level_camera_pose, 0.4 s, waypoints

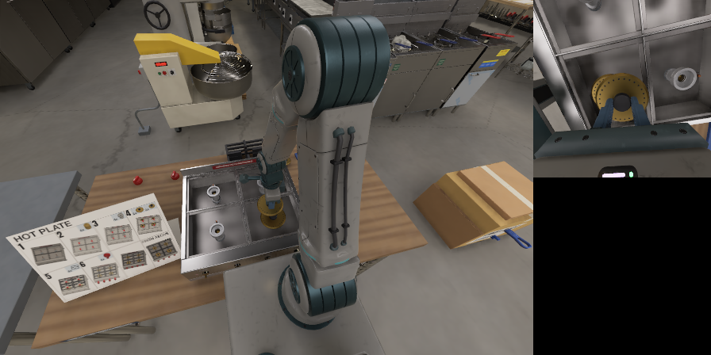R 15 642 393, 1 100 0, -12 0 99, 31. Base. Head -14 52. Camera 849, 0 78 62, 100 0 0
R504660348501600500488500599031 B500500500 E500500

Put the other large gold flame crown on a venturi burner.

R469662334501600499448501586000 E499500
